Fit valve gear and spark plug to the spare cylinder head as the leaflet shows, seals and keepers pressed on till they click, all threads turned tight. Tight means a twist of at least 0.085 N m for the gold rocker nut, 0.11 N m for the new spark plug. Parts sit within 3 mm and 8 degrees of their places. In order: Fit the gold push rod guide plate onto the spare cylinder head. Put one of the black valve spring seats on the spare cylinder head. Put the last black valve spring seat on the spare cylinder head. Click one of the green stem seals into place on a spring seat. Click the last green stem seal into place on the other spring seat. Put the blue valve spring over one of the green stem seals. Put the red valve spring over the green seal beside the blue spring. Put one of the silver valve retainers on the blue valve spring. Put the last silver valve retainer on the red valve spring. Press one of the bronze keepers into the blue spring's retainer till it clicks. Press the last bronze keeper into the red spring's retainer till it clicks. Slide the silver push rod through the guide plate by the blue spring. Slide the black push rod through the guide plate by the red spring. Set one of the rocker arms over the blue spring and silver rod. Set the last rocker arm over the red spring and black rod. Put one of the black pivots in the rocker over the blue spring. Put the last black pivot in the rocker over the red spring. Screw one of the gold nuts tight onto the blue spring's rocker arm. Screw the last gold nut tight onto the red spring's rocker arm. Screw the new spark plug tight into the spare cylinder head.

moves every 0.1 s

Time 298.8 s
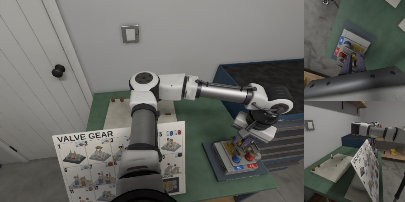C544 R582628322500600500426500567015e493573338

hold
R500500500500500500500
hold
hold
R500499500
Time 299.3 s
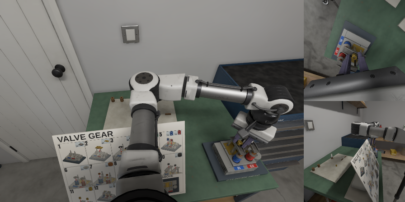C544 R582628322500600500426500567022e493573338

R500491499
R499481500
R498468501500499500500e499480498
R494459503500496500506
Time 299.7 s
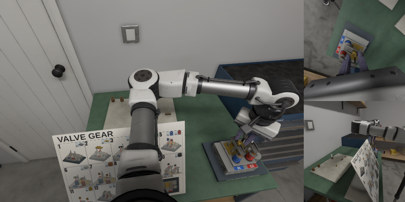C544 R581620322500600500426500567022e493568338

R480466510500487500500
R465481519500478500500
R457497524500472500500e455495493
R454508525500470500500
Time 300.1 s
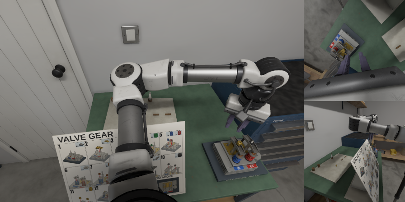C544 R569611329500600500410500543028e479564336

R454513525500470500500
R454514525499470500500e455505486
R453513525500469501500
R453513525500469501500
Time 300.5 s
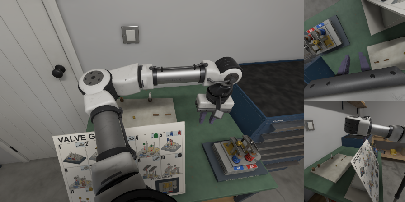C544 R549617340500600500400500498028e459566330

R454513525500470500500
R454513525500470500500e465505480
R453513525500470500500e466502478
R453513525500470501500
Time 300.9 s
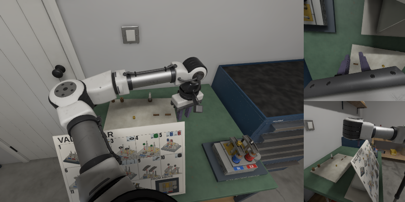C544 R528623351501600500411500454028e443569321

R454513525500470501500
R454513525500470500500
R453513525500470500500e479504481
R453512525501470500500e483502483
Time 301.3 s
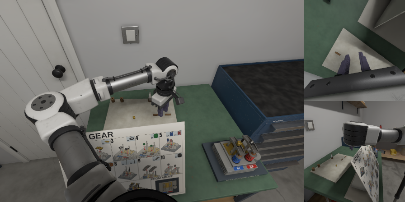C544 R508628362501600499441500419028e433572313

R454512525501470501500e485505485
R454513525500470500500e487505486
R453513525500470500500
R454513524500470501500
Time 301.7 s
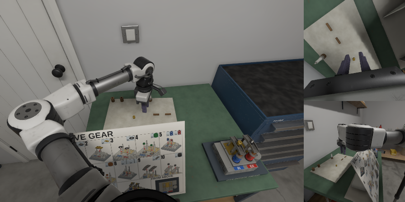C544 R488633373501600500483500402028e427573307

R459515522501472501500
R465519519501477500500
R478518512500487500500e498508498
R492516504500495500500e500504500
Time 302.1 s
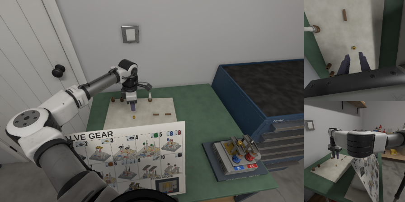C544 R474641380501600500516499401028e425578305

R499510501
R500506500
hold
hold
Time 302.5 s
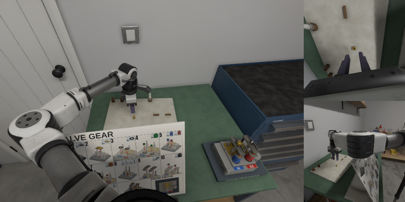C544 R473644381500600500517500401028e425579305

hold
hold
hold
Re501487501
Re503476503
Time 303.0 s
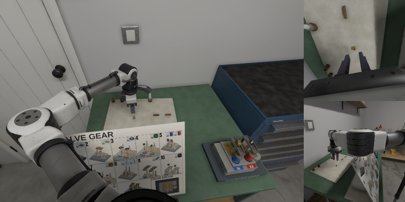C544 R473645381500600500516500401028e425578305

R500499501e504469502
Re506470503
Re505475501
hold
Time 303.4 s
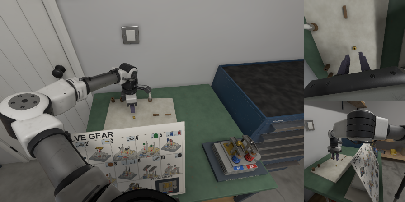C544 R473644381500600500517500401028e427565306

hold
hold
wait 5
R500507500500499500495
R500514500
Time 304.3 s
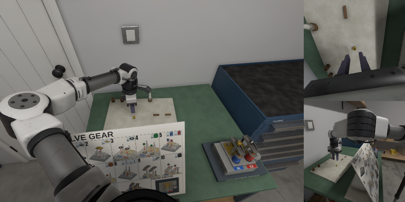C544 R473645381500600500517500401028e427565306

R501521500500499500500
R501525499500499500500e501510503
R500526499
R500523500500499500500
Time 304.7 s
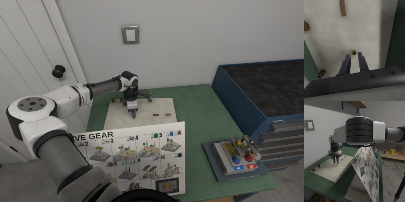C544 R474655381500600500518500402023e428570308

R500519500
R500513500
hold
R500502500
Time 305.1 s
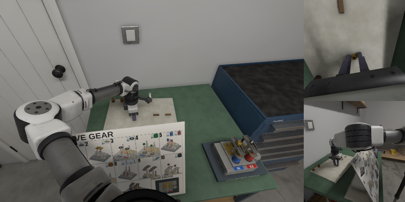C544 R474661380500600500519500402023e428574308

hold
R500500500500500500495
hold
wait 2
R499500500500500501495
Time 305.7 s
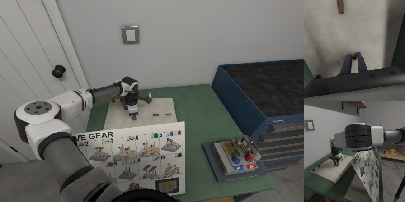C544 R474661381500600500519500402018e428574308

R500500500500500501495
R500500500500500500495
R500500500
hold
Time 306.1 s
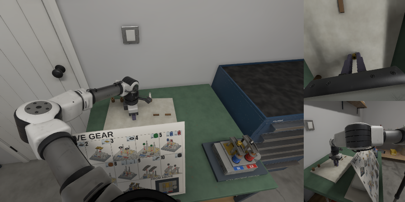C544 R474661381500600500519500402013e428574308

R500500500500500500496
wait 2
R500491500
R500480500e498487496
R500467500e499479496
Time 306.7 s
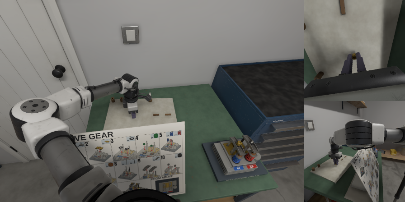C544 R474656380500600500519500402013e428571308

R501456500e499474494
R501450499e499474493
R502448499500499500500e500474493
R510450496500494500500e503474495
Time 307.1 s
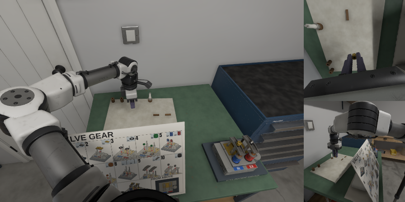C544 R474634380500600501521501402013e428560305

R521455491500488500500e506474497
R533469485500482500500e509476500
R543483480500477499500e509488505
R548494478499474499500e509500510
